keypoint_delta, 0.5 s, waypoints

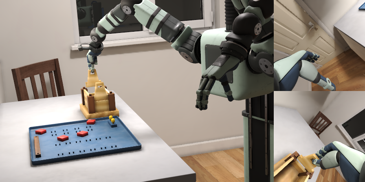R -237 362 2123, -5 100 2, -32 -4 95, 4, tips 12 30 105, 17 48 106, 4 46 106, -8 34 55. L 177 287 1105, 0 100 0, 86 0 50, 81, tips 13 10 103, 18 -89 104, 3 -89 105, -11 -90 102. Base. Camera 554, -1 22 98, 100 7 0

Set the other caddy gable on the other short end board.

R501508499496500507498500498t499511497i500496499m500493497r500500500 L500500500 B500500500
